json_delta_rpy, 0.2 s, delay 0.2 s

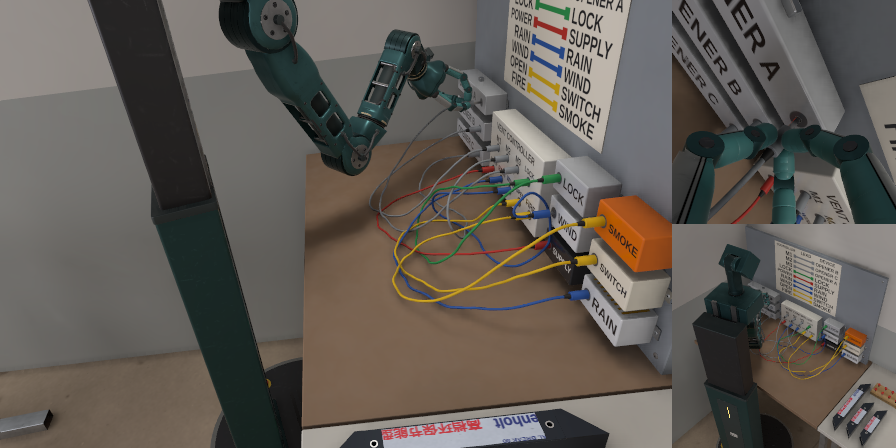R 582 165 206, 80 -16 -58, 11 -91 40, 8, tips 0 -16 152, 6 3 149, -13 8 152. Base. Camera -55 -872 605, 21 83 -52, 94 -31 -11

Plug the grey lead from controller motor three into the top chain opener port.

{"arm": {"position": {"x": 1.6, "y": -1.3, "z": 0.1}, "grip": 0.00, "thumb": {"thumb_x": 0.0, "thumb_y": 2.4, "thumb_z": -1.3}, "index": {"index_x": -3.0, "index_y": -1.9, "index_z": -2.4}, "middle": {"middle_x": 2.9, "middle_y": -1.5, "middle_z": -1.9}}}
